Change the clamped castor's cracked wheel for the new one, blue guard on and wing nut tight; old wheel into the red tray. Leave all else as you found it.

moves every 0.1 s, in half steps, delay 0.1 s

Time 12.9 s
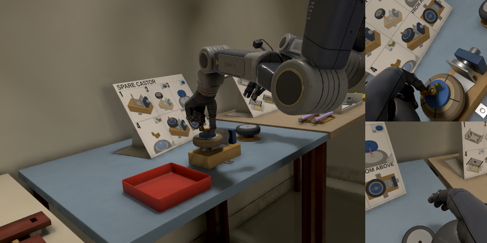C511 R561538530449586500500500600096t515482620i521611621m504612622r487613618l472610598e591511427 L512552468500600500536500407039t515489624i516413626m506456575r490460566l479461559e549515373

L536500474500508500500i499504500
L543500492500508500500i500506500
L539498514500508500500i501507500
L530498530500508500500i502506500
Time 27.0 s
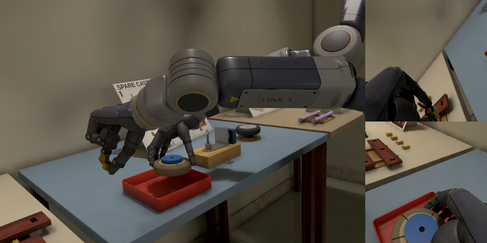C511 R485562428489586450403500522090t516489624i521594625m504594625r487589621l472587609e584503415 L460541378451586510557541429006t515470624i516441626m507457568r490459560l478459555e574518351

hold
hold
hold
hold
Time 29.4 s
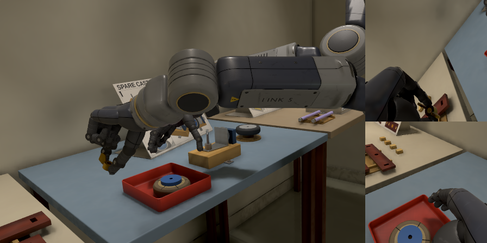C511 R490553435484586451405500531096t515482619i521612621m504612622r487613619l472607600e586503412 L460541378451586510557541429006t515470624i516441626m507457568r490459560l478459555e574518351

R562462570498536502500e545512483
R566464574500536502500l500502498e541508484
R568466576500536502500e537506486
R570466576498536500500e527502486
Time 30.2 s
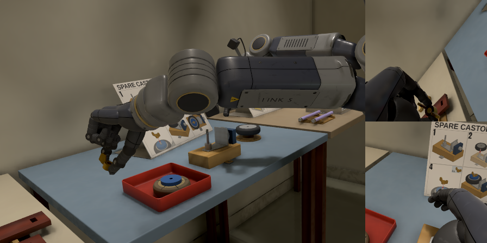C511 R516537468458584466435498576096t515482619i521612621m504612622r487613619l472610598e602506405 L461541378451586510557541429006t515470624i516441626m507457568r490459560l478459555e574519351

R568486574498536500500
R568496576500536502500
R566506578500536502500
R566518576500536502500
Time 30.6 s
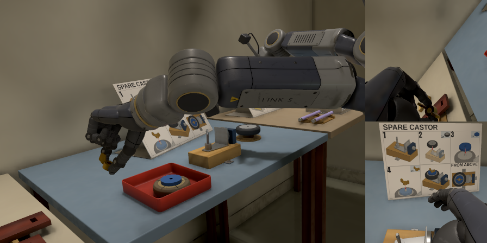C511 R530535485449583479459498591096t515482619i521612621m504612622r487613619l472610598e601504403 L461541378451586510557541429006t515470624i516441626m507457568r490459560l478459555e574519351

R566528576498538500500
R564532576498536500500
R564534576500536502500
R564536576500536502500e485506523
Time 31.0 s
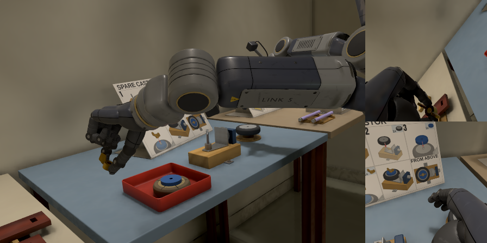C511 R544541502444583492485499599096t515482619i521612621m504612622r487613619l472610598e597504405 L461541378451586510557541429006t515470624i516441626m507457568r490459560l478459555e574519351

R564536574500536500500e482508529
R562534572500538500500e474506529
R556532567500536502500e468502530
R551530561500532502500e472502532
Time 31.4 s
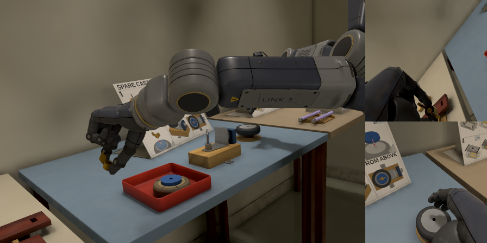C511 R557549519443582508513500599096t515482619i521612621m504612622r487613619l472610598e592505411 L461541378451586510557541429006t515470624i516441626m507457568r490459560l478459555e574519351

R547528555500526500500
R541528548500516500500
R536526540
R523514523
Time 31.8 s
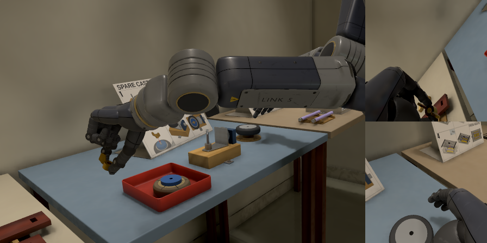C511 R566555531445582516529501596096t515482619i521612621m504612622r487613619l472610598e589507419 L460541378451586510557541429006t515470624i516441626m507457568r490459560l478459555e574518351

R510504507
hold
R500498498
R498500500
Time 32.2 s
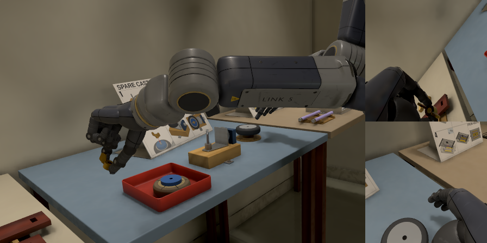C511 R568557533445582516529500596096t515482619i521612621m504612622r487613619l472610598e592510422 L461541378451586510557541429006t515470624i516441626m507457568r490459560l478459555e574518351

R488516503
R478534507
R469546508
R469546508t500503502i500497502m500495502r500495502l500495504
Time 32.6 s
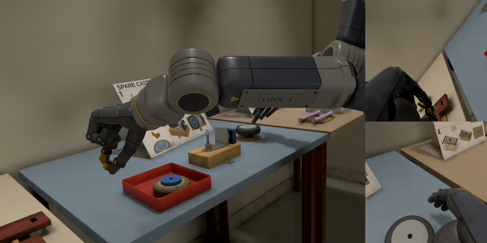C511 R564562534445582516529500596096t515482619i521612621m504612622r487613619l472610598e591510423 L461541378451586510557541429006t515470624i516441626m507457568r490459560l478459555e574518351

R474536504t500510505i500489505m500487503r500487503l500490507
R482526503i500489504
R490514501t500510503i500489503m500490501r500492501l500491505
Rt500507501i500493501m500494500r500494500l500497502
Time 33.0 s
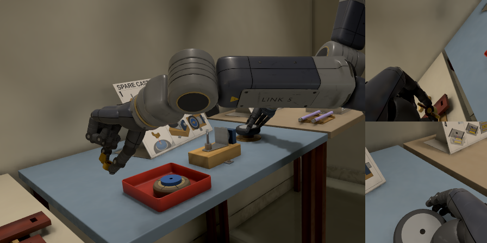C511 R559569536445582516529500596096t515490624i521601625m504600625r487601621l472601604e589510426 L461541378451586510557541429006t515470624i516441626m507457568r490459560l478459555e574518351

Rt500501500i500498500m500499500r500495500l500496502
Rt500509502i500495501m501497500
Rt500518504i499491502m501495501
Rt500521504i499490502m500494501
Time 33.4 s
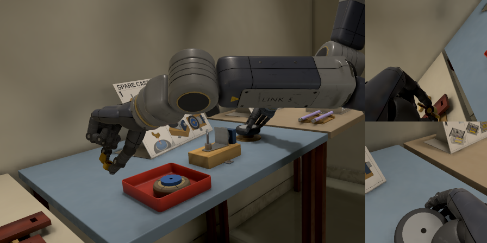C511 R559570536445582516529500596092t515492624i521598625m504599625r487595621l472596607e589510427 L461541378451586510557541429006t515470624i516441626m507457568r490459560l478459555e574518351

R502494498t500523503i499485501m500490500r500497500l500498501
R509472490t500522503m500489500r500495500l500497501
R509446482i500485501r500496500
R492432471500496500500
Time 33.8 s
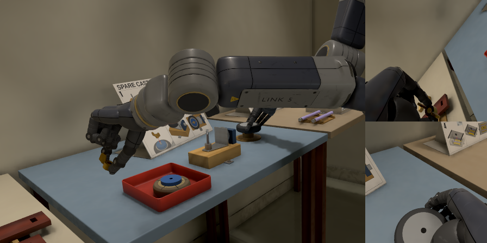C511 R560566534445582517529500596090t515492624i521597625m504599625r487594621l473593608e589509425 L461541378451586510557541429006t515470624i516441626m507457568r490459560l478459555e574518351

R468432462500490500500
R450444461500478500500
R440458466500470498500
R430466466500466498500
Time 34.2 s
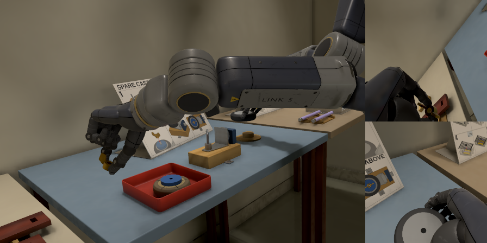C511 R551553527444582510518500598090t515492624i521597625m504598625r487594621l473593608e586506418 L461541378451586510557541429006t515470624i516441626m507457568r490459560l478459555e574518351

R420466461500464500500
R418468457500464500500
R423470451498466500500
R429474442498464500500
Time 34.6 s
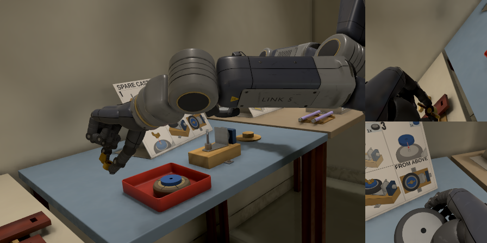C511 R534546517444583495491500600090t515492624i521597625m504598625r487594621l473593608e588507419 L461541378451586510557541429006t515470624i516441626m507457568r490459560l478459555e574518351

R438478434500464500500
R448484423500466500500
R457488413500466500500
R467494412500464500500
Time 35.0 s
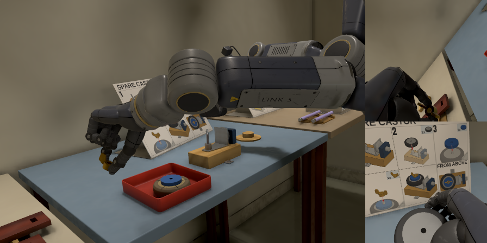C511 R521542501448583480465501594090t515492624i521597625m504598625r487594621l472593608e590508418 L461541378451586510557541429006t515470624i516441626m507457568r490459560l478459555e574518351

R475498414500464500500
R480504423498470500500
R484508435498476500500
R491518455498486500500
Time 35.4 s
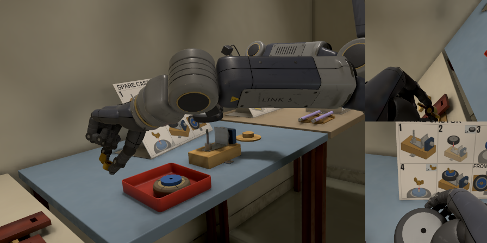C511 R515542483455583468444501583090t515492624i521597625m504598625r487594621l472593608e598510415 L461541378451586510557541429006t515470624i516441626m507457568r490459560l478459555e574518351

R497526476
R501518490
Rt499522503r501496501
hold
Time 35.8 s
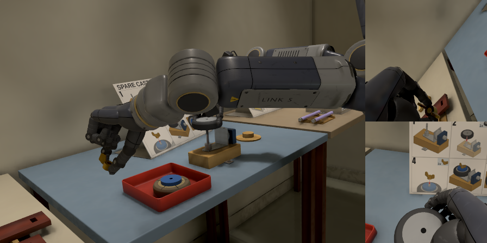C511 R514546478456583466440502580090t515492624i521597625m504598625r487594621l472593608e602511415 L461541378451586510557541429006t515470624i516441626m507457568r490459560l478459555e574518351

hold
R502502500i500487501r500498500
R502506500
R502508500
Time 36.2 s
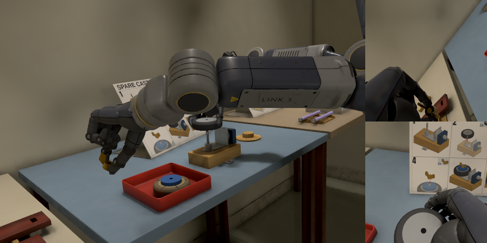C511 R514547478456583466440502580090t515492624i521597625m504598625r487594622l472593608e602511415 L461541378451586510557541429006t515470624i516441626m507457568r490459560l478459555e574518351

R502508500
R502508500
R502508500
R504508500
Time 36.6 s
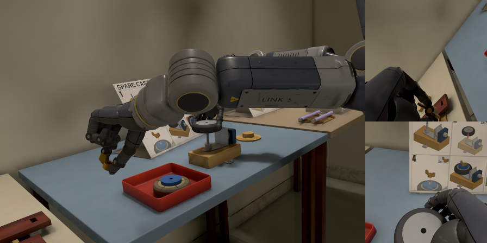C511 R514549478456583466440502580090t514492624i521597625m504598625r487594622l472593608e602511415 L461541378451586510557541429006t515470624i516441626m507457568r490459560l478459555e574518351

R504508500
R502508500498500498500
R502508502492500494500
R502506502496500492500t501522503i499487501
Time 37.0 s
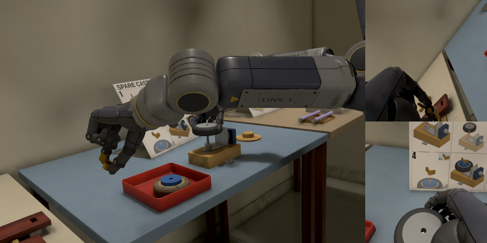C511 R514551478458583465440504580090t514492624i521597625m504598625r487594622l472593608e602511415 L461541378451586510557541429006t515470624i516441626m507457568r490459560l478459555e574518351

R502504498510500495500
R504502496518498503500
R506502496511498515500
R506504500499500518500
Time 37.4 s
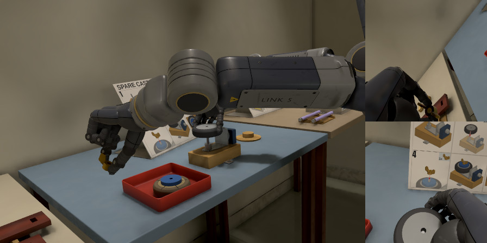C511 R514552477458586470440499580090t516492624i521597625m504598625r487594622l472593608e603511415 L460541378451586510557541429006t515470624i516441626m507457568r490459560l478459555e574518351

R504504504485500511500
R502504504484500501500
R502504502496500494500
R502502498505500490500
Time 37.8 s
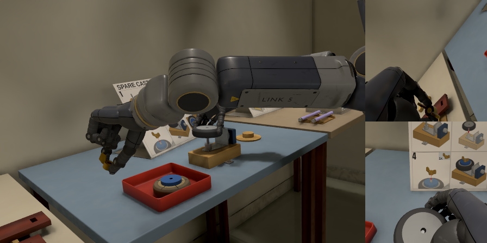C511 R514553478453581464440501580090t516492624i521597625m504598625r487594622l472593608e606513418 L461541378451586510557541429006t515470624i516441626m507457568r490459560l478459555e574518351

R502500498t498522503
hold
hold
R502510500
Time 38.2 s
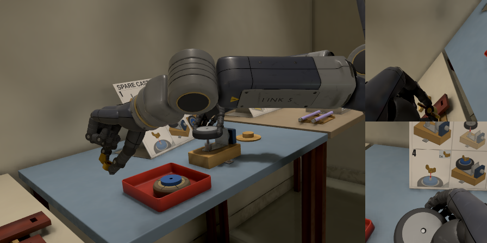C511 R514554478456583465440502580090t515492624i521597625m504598625r487594622l472593608e605513417 L461541378451586510557541429006t515470624i516441626m507457568r490459560l478459555e574518351

R504522500
R504524500
R504522500t499516503i500490501m500493500
R504516500t500505501i500497500m500498500r500499500
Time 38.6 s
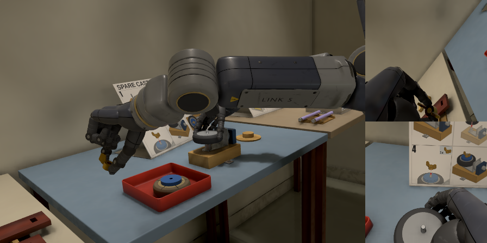C511 R513558478456583466440502580090t515492624i521597625m504598625r487594622l473593607e606513418 L460541378451586510557541429006t515470624i516441626m507457568r490459560l478459555e574518351

R504512500t500499500i500501500m500501500r500501500l499500500
Rt500499500i500503500m500503500r500503500l499501500
Rt499498499i500504500m500504500r500504500l499501500
Rt500498499i500504500m500505500r500505500l499501500
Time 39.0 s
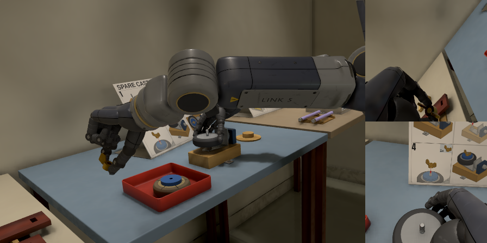C511 R514560478457584466440501580096t515488623i521599625m504600625r487595622l473597606e606513419 L460541378451586510557541429006t515470624i516441626m507457568r490459560l478459555e574518351

R502500494t500491495i500513496m500511497r500515497l499508495
Rt500490494i500511496m500510497r500515497l499512492
Rt500495497l500512492
R502494498t500501500i500502499l500510493
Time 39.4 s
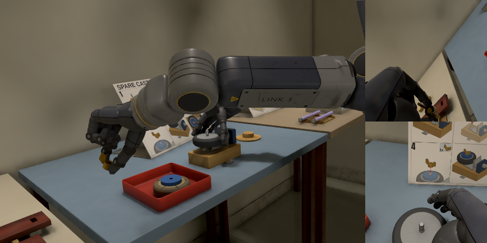C511 R514560478457583465440502580096t515480619i521611621m503611623r487611619l473605602e606514419 L461541378451586510557541429006t515470624i516441626m507457568r490459560l478459555e574518351

R514472507l500508494
R521452511502500500500t500500501i500494503m501496502r500495502l499495503
R507456488508494494500t500507504i499487504m501488503r500487503l499488508
R484470457515486489500t500511505i500487504m500488503l499491506
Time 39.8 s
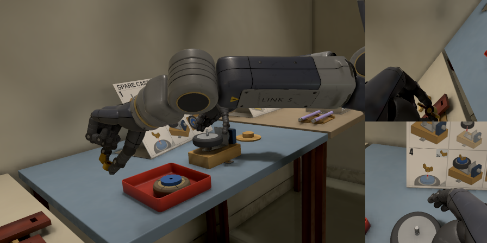C511 R516554479457584467440501580096t515481620i521609623m504610623r487610620l472609599e607513418 L461541378451586510557541429006t515470624i516441626m507457568r490459560l478459555e574518351

R464484434519482485500t500513504i500491502m500489501r500490501l500492505
R452494421521480483500t500512502i500490501m500488500r500488500l501494503
R449500417521480483500t500510500i500488500m500488500r500488500
R449500417521480483500t500511500m500495500r500495500l500494503
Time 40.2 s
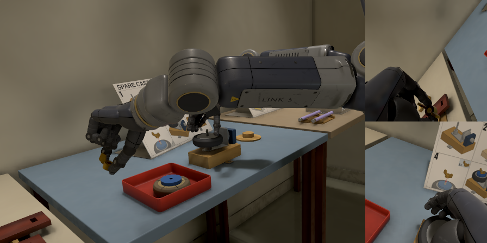C511 R508551464472592474429498570082t515497625i521594626m504594625r487593622l472598606e604510412 L461541378451586510557541429006t515470624i516441626m507457568r490459560l478459555e574518351

R449500417521480483500t500505500i500497500m500496500r500497500l500493503e462466460
R451500419521480485500t500504500i500499500l500493503e462464464
R453508419521482485500i500498500m500499500r500498500
R452516421519482485500t500509500i500494500m500498500
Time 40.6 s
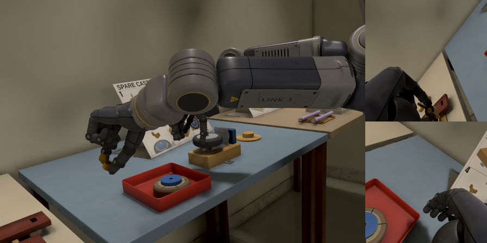C511 R497552447487598486419497558068t515505625i521587626m504588625r487588622l472590609e596503404 L460541378451586510557541429006t515470624i516441626m507457568r490459560l478459555e574519351

R454526425517484487500t500501500i500499500m500499500
R460536434515488489500i500502500
R469534444510490493500t500497500
R478526459508492494500
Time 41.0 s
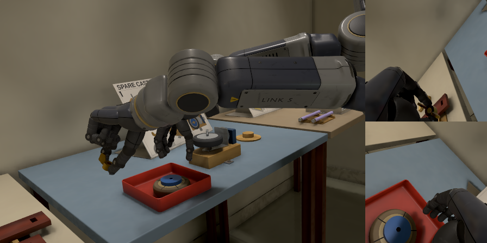C511 R487559431498600497413499549064t515507625i521586626m504587625r487588622l473589609e589498402 L460541378451586510557541429006t515470624i516441626m507457568r490459560l478459555e574518351

R489514477
R498504494
hold
hold
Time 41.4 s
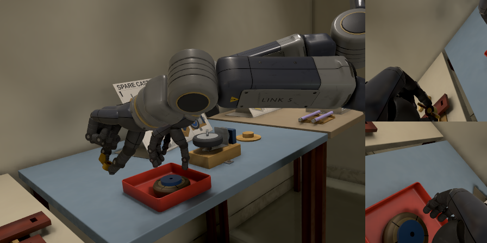C511 R485561427499600500412499547065t515507625i521587626m504587625r487588622l473589609e585496403 L460541378451586510557541429006t515470624i516441626m507457568r490459560l478459555e574518351

hold
R504524500
R502546500t500503500i500496500m500496500r500496500l500497500
R502546502t500511500i500488500m500488500r500488500l500490500
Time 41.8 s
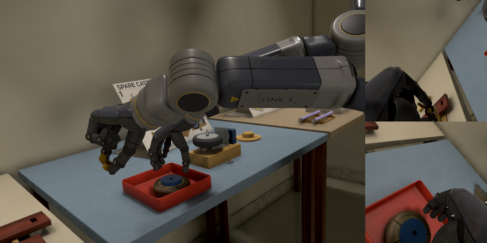C511 R485565427500600500412499547065t515507625i521587626m504587625r487588622l473589609e585497404 L461541378451586510557541429006t515470624i516441626m507457568r490459560l478459555e574518351

R502534502m500488500r500488500l500490500e489500511
R502518502t500510500i500488500m500488500r500488500l500490499
Rt500498500i500502500m500495500r500495500l500496500
Rt501501500i500498500m500500499r500495500l500494500
